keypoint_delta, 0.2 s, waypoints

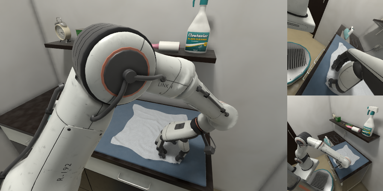R 121 554 410, 0 100 1, -92 0 40, 40, tips 22 36 176, 34 97 178, 9 97 177, -14 57 93, -30 55 84. Camera 578, 0 51 86, 100 0 0

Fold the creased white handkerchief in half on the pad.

R500502500496499502504499498i500500500m500500500r500500500l500500500
